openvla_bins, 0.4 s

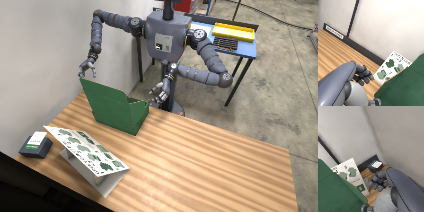R -457 -191 1032, 38 92 -13, -89 33 -30, 44, tips 14 17 124, 21 77 125, 4 77 125, -12 78 122, -27 80 109. L -39 -58 933, -83 54 15, -36 -72 60, 45, tips 15 -17 125, 21 -77 125, 4 -77 125, -12 -77 121, -27 -80 109. Base. Camera 962, 2 -65 -76

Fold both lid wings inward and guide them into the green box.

130 158 123 125 146 147 118 128 128 128 128 128 128 128 128 128 128 128 128 128 128 128 108 151 128 128 110 110 118 128 128 128 128 128 128 128 128 128 128 128 128 128 128 128 128 128 128
